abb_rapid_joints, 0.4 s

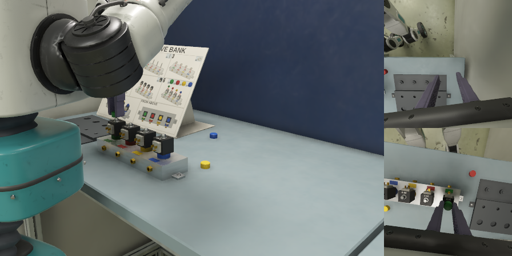R joints 118 5 -110 90 -61 75 95, 416 28 101, 0 0 -100, 34 94 0, 23. L joints 109 74 -94 100 98 -104 -164, 420 420 136, 0 0 -100, 19 98 0, 46. Torso joints 356. Base. Camera -366 -581 339, 86 42 -28, 44 -90 1
T_ROB_R: MoveAbsJ [118.1,5.1,-110.2,89.6,-60.6,75.0,95.2], vmax, fine, tool0;
T_ROB_R: g_MoveTo 22.8;
T_ROB_L: MoveAbsJ [109.2,73.7,-93.8,99.7,97.8,-103.5,-164.2], vmax, fine, tool0;
T_ROB_L: g_MoveTo 46.2;
Set_torso [355.8];
Set_base [0.0,0.0,0.0];

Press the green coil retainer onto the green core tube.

T_ROB_R: MoveAbsJ [117.3,4.9,-110.8,89.9,-61.4,74.0,95.5], vmax, fine, tool0;
T_ROB_R: g_MoveTo 0.1;
